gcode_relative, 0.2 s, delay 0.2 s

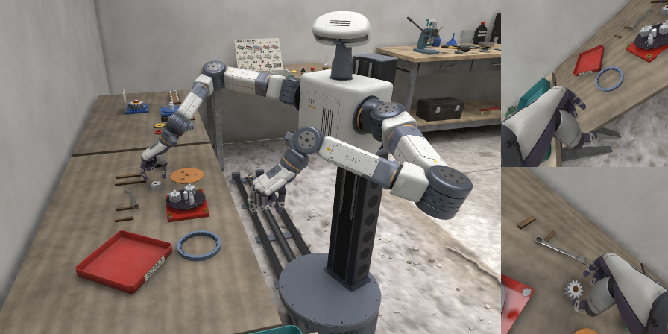R 614 -370 55, 0 0 -100, 92 -40 0, 33, tips 15 14 124, 15 80 125, 6 44 74, -10 40 65, -21 39 59. L 501 202 162, 0 0 -100, -94 34 0, 33, tips 15 -14 124, 15 -79 125, 6 -44 74, -9 -40 66, -21 -39 59. Base. Camera 1007 895 705, -49 -75 -44, -83 55 -1

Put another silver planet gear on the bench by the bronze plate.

T1 G91 G1 X-2.1 Y43.9 Z6.5 A-0.1 B0.5 C-14.3 S32.7
T1 M100 (middle) 0.0 0.0 0.9
T2 G91 G1 X0.0 Y0.0 Z0.0 A0.0 B0.0 C0.0 S33.1
